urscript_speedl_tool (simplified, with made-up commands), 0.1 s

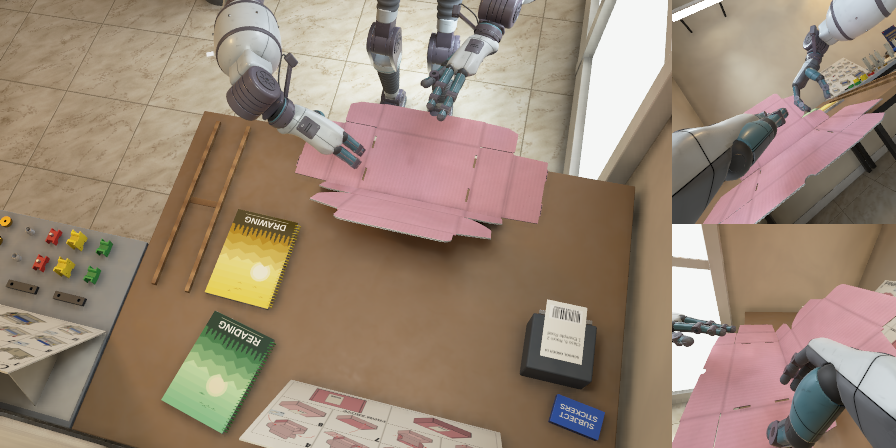R -86 1192 775, 31 91 29, 71 -2 -70, 61, tips 22 17 153, 30 98 155, 6 98 154. L 165 1252 908, -27 82 -51, 39 58 72, 32, tips 73 -128 92, 38 -177 120, 6 -183 133. Base. Camera 2087, -8 90 43, 100 8 0

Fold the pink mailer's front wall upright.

right: speedl(in_tool([0.056, 0.164, 0.082, 0.20, -0.39, -0.58]), a=5)
right: rq_move(125)
right: set_thumb([0.000, 0.000, 0.000])
right: set_index([0.000, 0.000, 0.000])
right: set_middle([0.000, 0.000, 0.000])
left: speedl(in_tool([-0.122, 0.011, -0.193, 0.31, -0.12, -0.26]), a=5)
left: rq_move(185)
left: set_thumb([0.019, 0.005, 0.003])
left: set_index([0.000, 0.000, 0.000])
left: set_middle([0.000, 0.000, 0.000])
set_base([0.000, 0.000, 0.00])
